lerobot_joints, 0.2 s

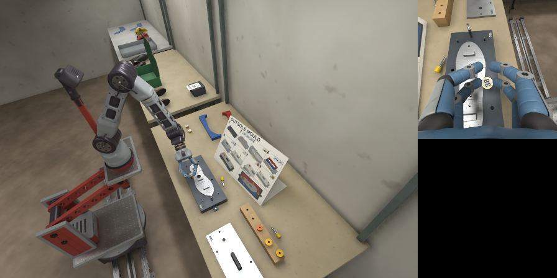R joints 24 28 134 -94 42 -114, 639 -340 94, -3 -72 -69, -100 5 -1, 9, tips 18 -14 144, 18 11 143, -18 17 147, -18 -18 147. Torso joints 378. Base. Camera 529 -1063 1035, 23 68 -69, 90 -42 -11
{"j1.pos": 24.3, "j2.pos": 28.0, "j3.pos": 134.4, "j4.pos": -94.2, "j5.pos": 42.2, "j6.pos": -113.8, "grip.pos": 7, "thumb_x.pos": 18.4, "thumb_y.pos": -14.4, "thumb_z.pos": 143.6, "index_x.pos": 18.4, "index_y.pos": 10.5, "index_z.pos": 143.4, "middle_x.pos": -18.4, "middle_y.pos": 16.8, "middle_z.pos": 146.8, "ring_x.pos": -18.4, "ring_y.pos": -18.1, "ring_z.pos": 146.6, "t1.pos": 378.3, "forward.pos": 0.0, "left.pos": 0.0, "turn_left.pos": 0.0}

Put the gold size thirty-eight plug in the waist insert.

{"j1.pos": 21.3, "j2.pos": 30.3, "j3.pos": 125.5, "j4.pos": -76.2, "j5.pos": 49.8, "j6.pos": -122.4, "grip.pos": 0, "thumb_x.pos": 18.4, "thumb_y.pos": -2.1, "thumb_z.pos": 137.9, "index_x.pos": 18.4, "index_y.pos": -5.3, "index_z.pos": 134.2, "middle_x.pos": -18.4, "middle_y.pos": -10.8, "middle_z.pos": 132.8, "ring_x.pos": -18.4, "ring_y.pos": 9.6, "ring_z.pos": 133.1, "t1.pos": 378.3, "forward.pos": 0.0, "left.pos": -0.2, "turn_left.pos": 0.0}
